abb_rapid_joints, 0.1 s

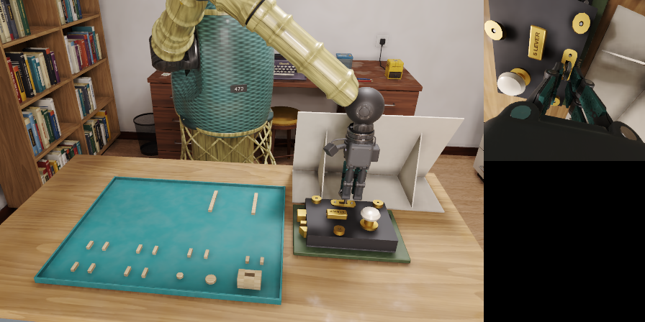R joints 124 -4 43 87 137 53 170, 736 171 96, 0 0 -100, -94 35 0, 16. Torso joints 624. Base. Camera 1492 -305 641, -85 21 -48, 24 97 0
MoveAbsJ [124.0,-4.2,43.2,87.5,137.4,52.8,170.0], vmax, fine, tool0;
g_MoveTo 16.0;
Set_torso [623.5];
Set_base [0.0,0.0,0.0];

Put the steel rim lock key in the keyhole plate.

MoveAbsJ [124.9,-3.8,43.7,87.5,137.9,53.8,169.8], vmax, fine, tool0;
